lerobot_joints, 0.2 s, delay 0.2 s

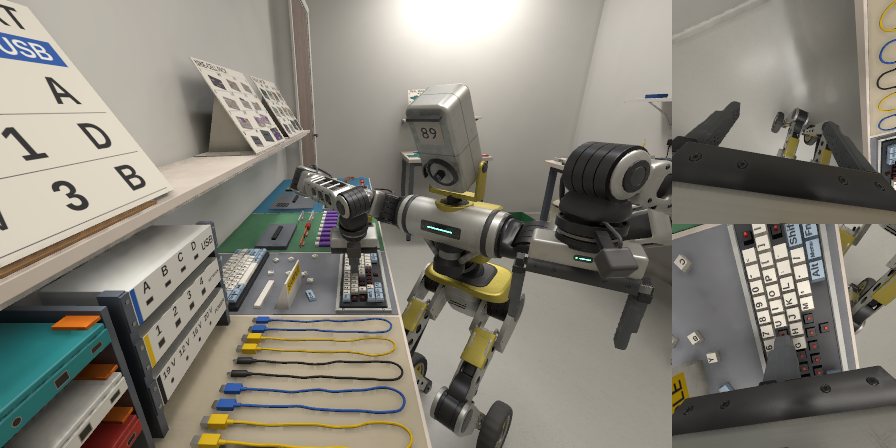R joints 117 28 -97 105 -55 105 -147, 335 -115 846, -24 -22 -95, -69 73 0, 0. L joints 150 55 -126 90 -58 106 -140, 400 340 954, 0 0 -100, 19 -98 0, 110. Torso joints 164. Base. Camera 865 384 1239, -64 -68 -35, -72 69 -4
{"right_j1.pos": 116.7, "right_j2.pos": 27.9, "right_j3.pos": -97.1, "right_j4.pos": 104.8, "right_j5.pos": -55.3, "right_j6.pos": 105.3, "right_j7.pos": -146.5, "right_grip.pos": 0, "left_j1.pos": 150.3, "left_j2.pos": 54.8, "left_j3.pos": -126.4, "left_j4.pos": 89.6, "left_j5.pos": -58.4, "left_j6.pos": 106.3, "left_j7.pos": -140.2, "left_grip.pos": 100, "t1.pos": 163.9, "forward.pos": 0.0, "left.pos": 0.0, "turn_left.pos": 0.0}

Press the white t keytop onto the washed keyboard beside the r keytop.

{"right_j1.pos": 115.5, "right_j2.pos": 28.2, "right_j3.pos": -97.7, "right_j4.pos": 105.6, "right_j5.pos": -56.6, "right_j6.pos": 104.3, "right_j7.pos": -146.5, "right_grip.pos": 0, "left_j1.pos": 150.1, "left_j2.pos": 54.6, "left_j3.pos": -126.4, "left_j4.pos": 89.3, "left_j5.pos": -58.4, "left_j6.pos": 106.3, "left_j7.pos": -140.3, "left_grip.pos": 100, "t1.pos": 163.2, "forward.pos": 0.0, "left.pos": 0.0, "turn_left.pos": 0.0}
